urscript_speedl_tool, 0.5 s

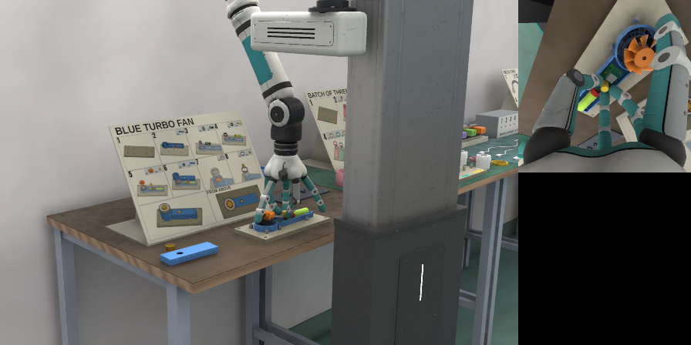R 69 474 1542, 0 100 1, -50 0 86, 15, tips 0 -17 146, 97 -32 141, 9 12 146, -8 12 146, -94 -30 143. Base. Camera 518, 0 24 97, 100 -1 0

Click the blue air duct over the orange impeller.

speedl(in_tool([-0.018, 0.015, -0.063, 0.00, 0.00, 0.00]), a=5)
rq_move(192)
set_thumb([0.000, -0.017, 0.001])
set_index([0.021, -0.007, -0.016])
set_middle([0.011, 0.017, 0.001])
set_ring([-0.012, 0.017, 0.001])
set_little([-0.025, -0.008, -0.019])
set_base([0.000, 0.000, 0.000])
